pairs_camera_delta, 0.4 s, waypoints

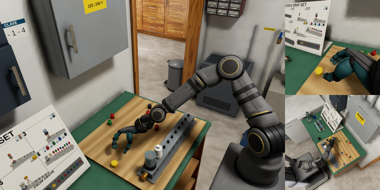R -93 220 899, -33 94 -5, -83 -26 48, 40, tips 13 13 104, 18 66 105, 3 65 105. Base. Camera 1579, -2 -82 -57

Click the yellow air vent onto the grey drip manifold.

position x=+0 y=+7 z=+6 rotation rx=-0.4 ry=-0.1 rz=+0.4 grip=-1 thumb thumb_x=+0 thumb_y=+0 thumb_z=+0 index index_x=+0 index_y=+2 index_z=+0 middle middle_x=+1 middle_y=-1 middle_z=-1 | base forward=+0 left=+0 turn_left=+0.0
